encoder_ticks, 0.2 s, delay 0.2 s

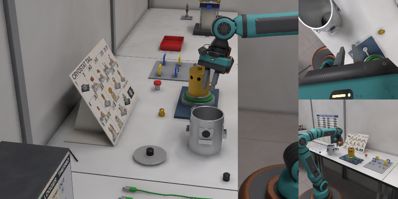R joints 13 -22 117 13 74 119, 477 -47 162, 24 17 -96, 70 -71 5, 23. Camera 953 1374 827, -16 -89 -44, -99 17 1
2198,1802,3380,2201,2886,3403,23

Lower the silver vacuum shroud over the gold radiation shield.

2011,1905,3261,2072,2985,3653,23
